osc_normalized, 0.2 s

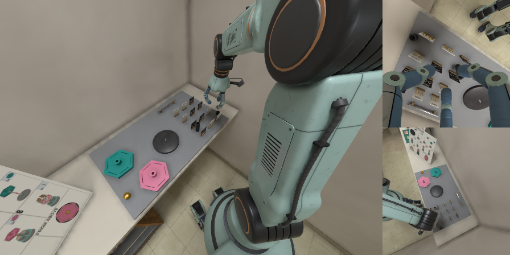R 405 -154 1059, -1 -1 -100, -39 92 0, 39, tips 0 -28 147, 24 14 146, -24 14 146. Base. Camera 38 176 1498, 52 -27 -81, -46 -89 0

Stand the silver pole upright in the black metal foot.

[0.263, 0.166, -0.106, 0.009, -0.009, 0.117, 0.44, 0.000, 0.000, 0.000, 0.000, 0.000, 0.000, 0.000, 0.000, 0.000, 0.000, 0.000, 0.000]
